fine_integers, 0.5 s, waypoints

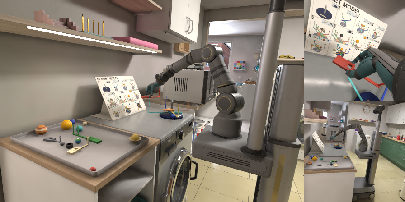R 580 -128 151, 14 31 -94, 91 -41 0, 13, tips 14 21 104, 14 56 105, 6 38 52. Base. Camera -18 944 348, 46 -87 -18, -88 -48 5
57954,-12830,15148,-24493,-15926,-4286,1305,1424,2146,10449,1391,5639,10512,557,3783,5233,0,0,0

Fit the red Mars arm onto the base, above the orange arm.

52117,-19453,15160,-19071,-21296,-3297,0,1533,3840,9950,1562,3993,9996,559,3736,5269,0,-2,0
